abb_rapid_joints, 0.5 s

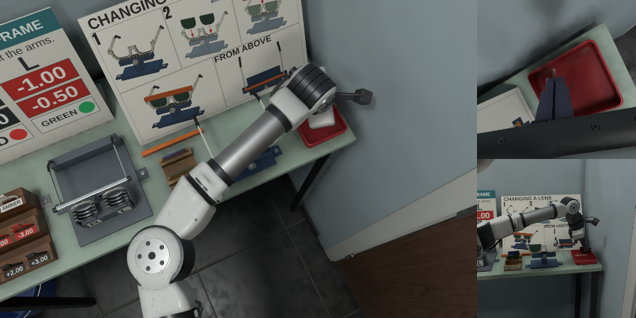R joints -4 91 80 70 95 76 35, 825 -399 56, 20 -36 -91, -95 14 -27, 1. Torso joints 568. Camera 505 -102 880, 30 -10 -95, -31 -95 1
MoveAbsJ [-3.9,90.8,79.8,69.8,94.9,75.5,34.9], vmax, fine, tool0;
g_MoveTo 0.7;
Set_torso [567.9];

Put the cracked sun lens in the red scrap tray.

MoveAbsJ [-4.1,89.9,80.6,70.2,95.6,74.5,34.7], vmax, fine, tool0;
g_MoveTo 23.7;
